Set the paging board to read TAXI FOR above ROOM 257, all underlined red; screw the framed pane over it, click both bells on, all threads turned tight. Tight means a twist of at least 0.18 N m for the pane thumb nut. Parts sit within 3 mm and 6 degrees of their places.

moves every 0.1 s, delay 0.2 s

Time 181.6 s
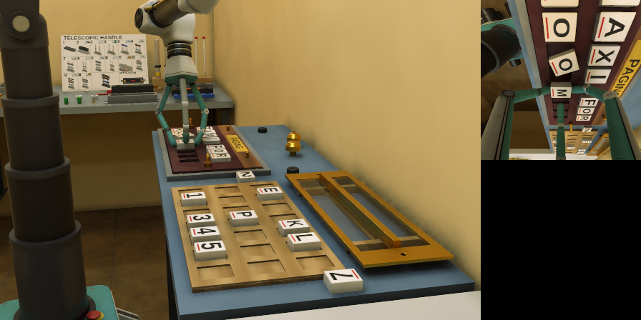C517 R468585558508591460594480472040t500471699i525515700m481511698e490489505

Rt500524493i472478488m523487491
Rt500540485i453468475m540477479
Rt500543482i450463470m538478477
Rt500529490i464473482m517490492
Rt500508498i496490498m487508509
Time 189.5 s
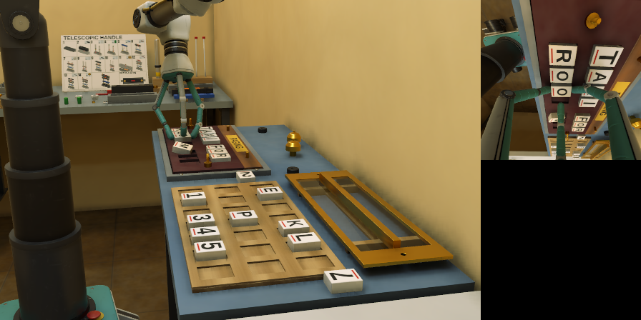C517 R464585576509591460595480475041t500471699i525516699m482511698e485491522

Rt500495500i504501500
Rt500495501i504501500
Ri504501501m499500500
Rt500496501i504501501
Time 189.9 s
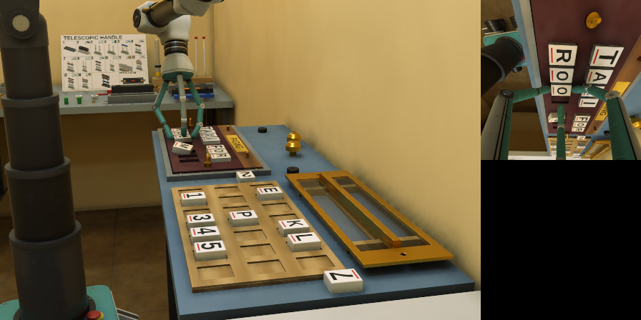C517 R464585576509591460595480475046t500469699i527517699m478513698e485491522

Rt500493501i506502501m493504501
Rt500492501i507502501
Ri507502501m494503501
Rt500493501i507501501
R498497500
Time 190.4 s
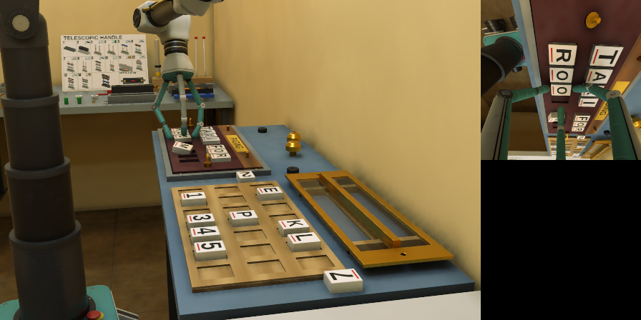C517 R464585576509591460595480475054t500466699i530518699m473516699e485491522

R498488500t500494501m499501500
R500481492502502501500t500502500i498498500m502499500
R503478478504506504500t500511498i488495498m508495498
R506482461508511508500t500515497i483492496m513492496e517488436
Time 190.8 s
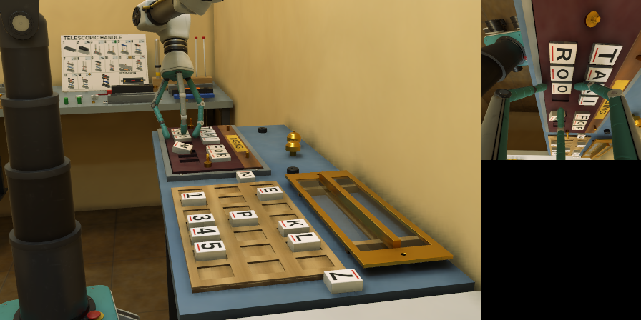C517 R464583575509591460595480475064t500459700i536519700m470517700e485490521

R508489447510514510500t500501500i500501500m498502500e514487415
R509494442512516511500t500495501i506503502m492505502
R508497443512515510500
R506499453510513508500
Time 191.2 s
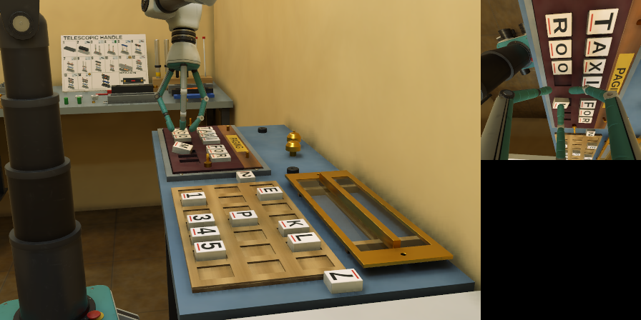C517 R466578563497595469592491463045t500469699i525515698m476514698e490487504

R504502467507509506500
R502503482504505504500
hold
R499501499500501500500
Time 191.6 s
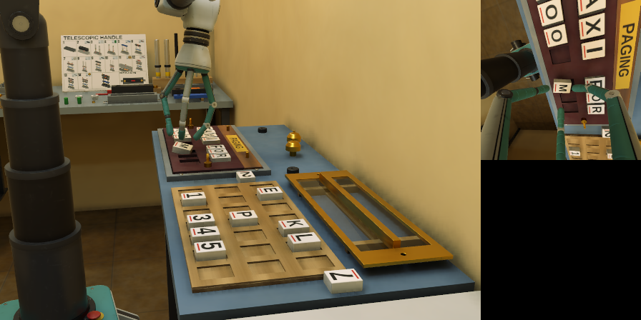C517 R468579548484597481586505450055t500466699i529517700m471517699e489484476

hold
R499499500
hold
hold
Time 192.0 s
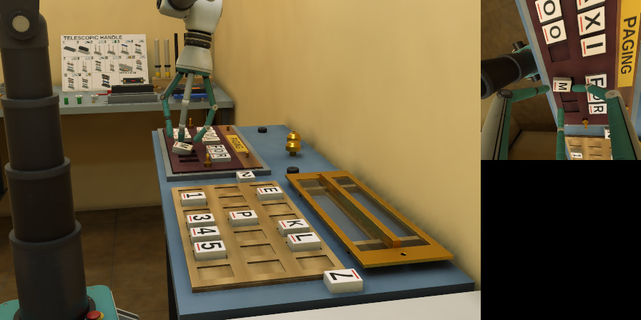C517 R468579548483597482586506449055t500466699i529517700m471517699e488484473

hold
R498506501
R498512502
R498516502
R498514502t500502500i497498500m502499500
R498509501t500508500i495497500m507496500
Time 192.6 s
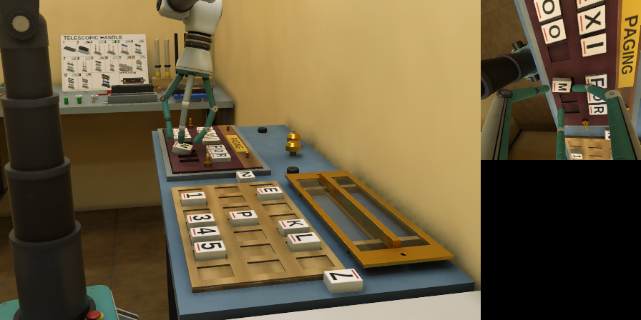C517 R468581548483597482586505449055t500466699i529517700m471517699e488485474

Rt500510500m509495500
Rt500499500i495497500m504497500
Rt500501500i498498499
Rt500505499i492495498m504497499
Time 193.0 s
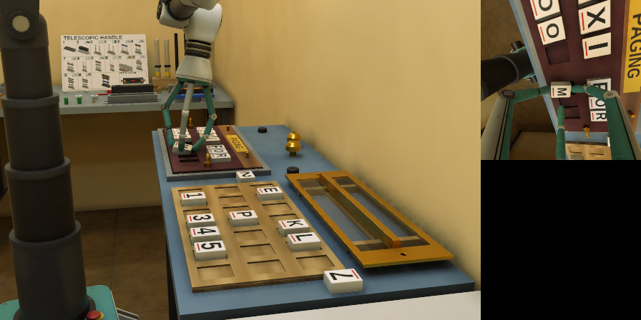C517 R467585548483597482586506449045t500471699i527516700m477514699e487486474

Rt500509498m506497498
Ri493495498
R499499501500500500500t500506499
Ri494493498
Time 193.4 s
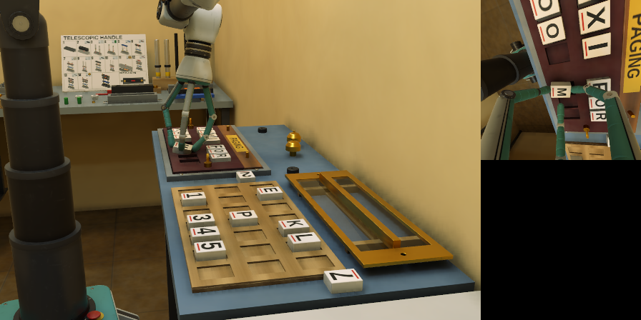C517 R468585548483597482586506449040t500471699i525516700m481510698e487486474

R499498501
R499491503499499499500
R498485509497496498500e507494512
R496486526492489494500e512498545
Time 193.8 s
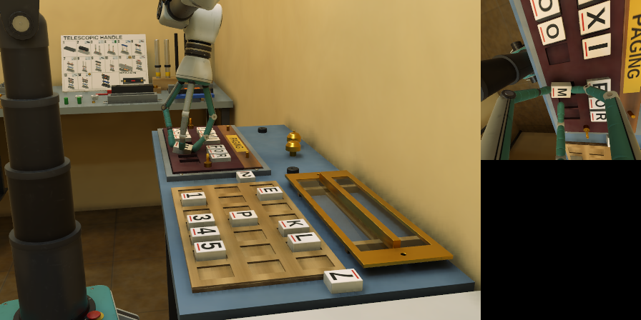C517 R468585548483597482586506449038t500472699i525516700m483510698e487486474

R493492542487483490500e512504577
R492497551485479487500
R492499549485480487500
R494503535490485489500
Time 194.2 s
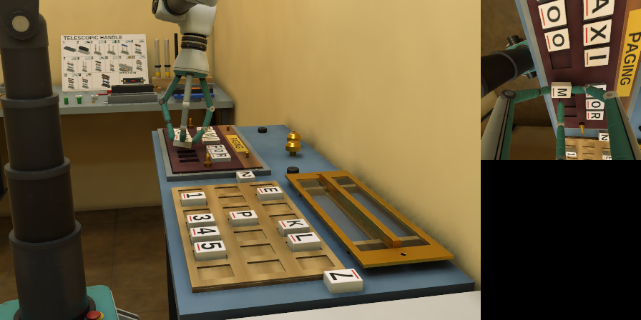C517 R467581554490596474590498457038t500472699i525516700m483510698e490486487

R496506520494491493500i495492498
R498507508
hold
hold
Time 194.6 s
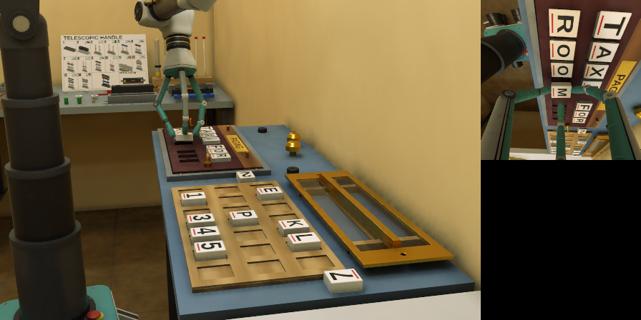C517 R466582566509592461595481477038t500472699i525516700m483510698e489489512

hold
hold
R497500502501502498500
R496501502501503497500
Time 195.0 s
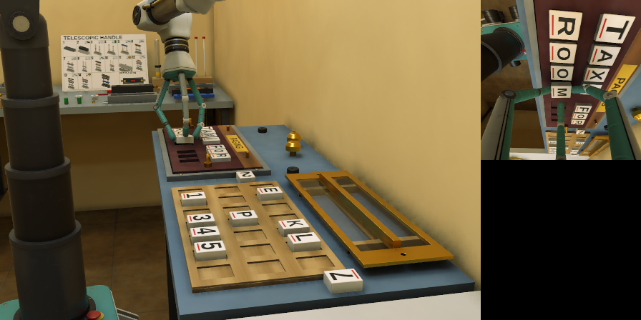C517 R467583567510591460595480478039t500472699i525516700m483510698e488490513

hold
R497501501
R498501501
R498502502
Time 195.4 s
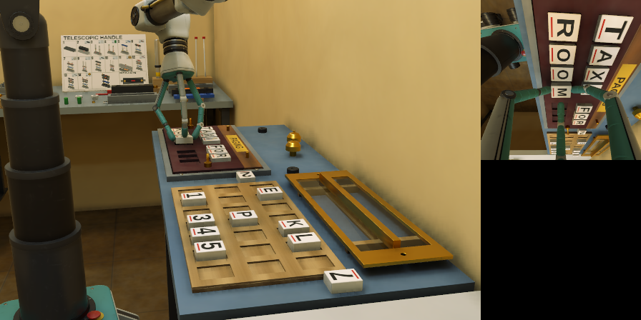C517 R466584567511591461594478475039t500472699i525515700m483510698e488490513

R499503502
R499503502
R499502501
hold
